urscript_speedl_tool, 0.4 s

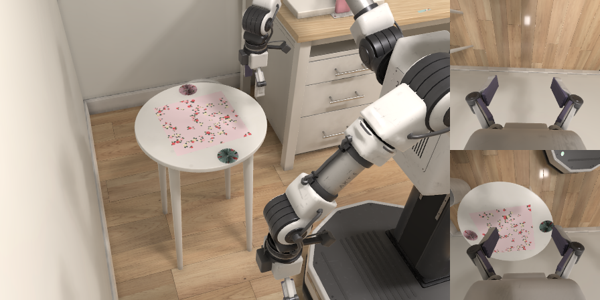R 90 859 1173, 0 100 0, 29 0 -96, 96. L 108 860 495, 0 100 0, 29 0 -96, 96. Camera 1662, 0 70 72, 100 0 0

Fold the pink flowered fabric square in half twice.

speedl(in_tool([-0.005, 0.003, 0.028, 0.00, 0.00, 0.63]), a=5) # right
rq_move(47) # right
speedl(in_tool([0.000, -0.001, -0.001, 0.00, 0.00, 0.00]), a=5) # left
rq_move(0) # left
